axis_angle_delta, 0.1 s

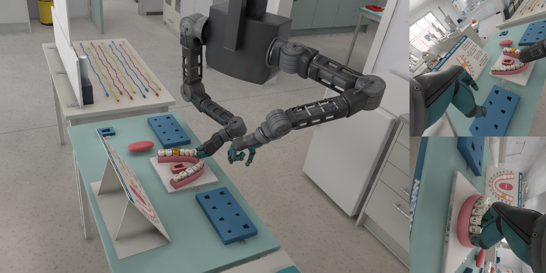R 274 -6 61, 15 -74 -65, 98 21 -1, 6, tips 16 31 124, 15 61 125, 6 44 67, -10 41 59. L 414 271 243, 1 -1 -100, -50 86 -1, 28, tips 15 -17 125, 15 -77 125, 7 -44 74, -10 -40 66. Base. Camera 1443 750 1082, -71 -44 -55, -58 81 9

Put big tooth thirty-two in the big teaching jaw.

right position: 0.0 0.0 -0.6; rotation: 0.61 0.44 0.66 0.1; gripper: 0.0; thumb: 0.1 0.5 -0.1; index: 0.0 -0.5 -0.1; middle: 0.0 0.0 0.0; ring: 0.0 0.0 0.0
left position: 0.0 0.0 0.0; gripper: 2.8; thumb: 0.0 0.0 0.0; index: 0.0 0.0 0.0; middle: 0.0 0.0 0.0; ring: 0.0 0.0 -0.1
